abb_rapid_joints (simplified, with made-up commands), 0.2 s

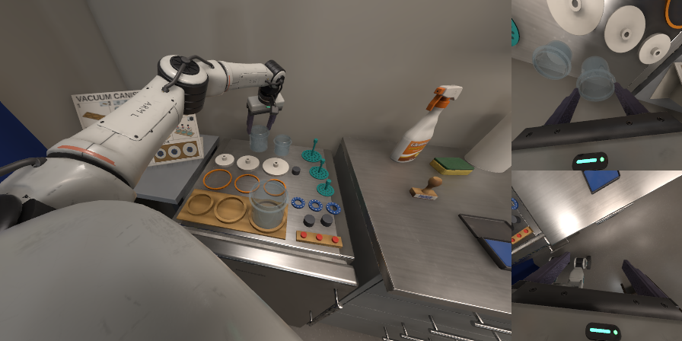R joints -22 132 35 107 -51 84 -138, 400 -300 245, 0 0 -100, -11 -99 0, 128. L joints 103 32 -122 41 -86 73 70, 666 484 111, 20 36 -91, -88 47 0, 84. Torso joints 353. Base. Head 40 42. Camera 134 54 479, 57 48 -67, 64 -76 0
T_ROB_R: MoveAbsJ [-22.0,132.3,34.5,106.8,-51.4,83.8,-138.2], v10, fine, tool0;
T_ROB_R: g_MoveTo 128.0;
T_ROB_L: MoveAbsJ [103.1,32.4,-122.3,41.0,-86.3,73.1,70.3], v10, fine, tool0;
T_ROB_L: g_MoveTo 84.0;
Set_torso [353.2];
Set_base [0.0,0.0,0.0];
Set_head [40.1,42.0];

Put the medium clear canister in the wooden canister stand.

T_ROB_R: MoveAbsJ [-21.9,132.2,34.5,106.9,-51.4,83.8,-138.1], v10, fine, tool0;
T_ROB_L: MoveAbsJ [109.0,35.7,-123.4,50.9,-87.8,77.2,77.9], v200, fine, tool0;
T_ROB_L: g_MoveTo 76.0;
Set_base [-0.1,0.0,0.0];
Set_head [40.0,42.0];
